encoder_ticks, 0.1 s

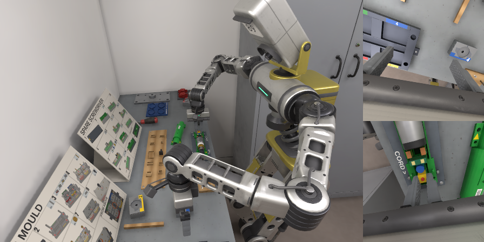R joints 51 75 -75 129 68 -79 -29, 305 -284 38, 0 0 -100, 99 -11 0, 13. L joints 77 56 -74 96 -97 96 -142, 465 297 153, 0 0 -100, 0 -100 0, 110. Torso joints 393. Base. Camera 496 766 758, -8 -85 -52, -99 14 -7
2626,2897,1199,3514,2821,1149,1720,13,2925,2688,1210,3140,950,3143,437,110,393,0,0,2048

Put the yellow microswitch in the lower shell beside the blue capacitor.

2626,2896,1196,3512,2819,1152,1720,10,2925,2688,1210,3140,950,3144,436,110,393,0,0,2048
